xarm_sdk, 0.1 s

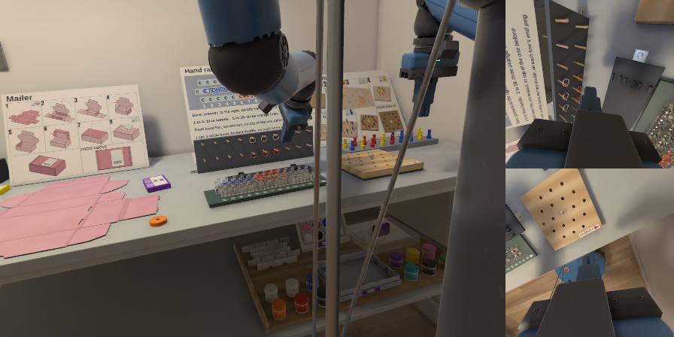R 435 -187 163, 14 0 -99, 0 -100 0, 2. L 585 107 96, 56 18 -81, -79 -18 -59, 0. Base. Camera -223 172 250, 96 4 -28, 2 -100 -8
right.set_servo_cartesian([434.5, -186.7, 163.4, 179.8, -8.1, 0.2])
right.set_gripper_position(14)
left.set_servo_cartesian([584.9, 106.8, 96.0, -143.7, 2.0, -75.4])
left.set_gripper_position(0)
base.move(0.0, 0.0, 0.0)

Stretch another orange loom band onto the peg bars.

right.set_servo_cartesian([434.7, -186.8, 163.2, 179.9, -8.1, 0.2])
right.set_gripper_position(52)
left.set_servo_cartesian([615.5, 99.7, 87.9, -138.9, 8.3, -73.9])
left.set_gripper_position(109)
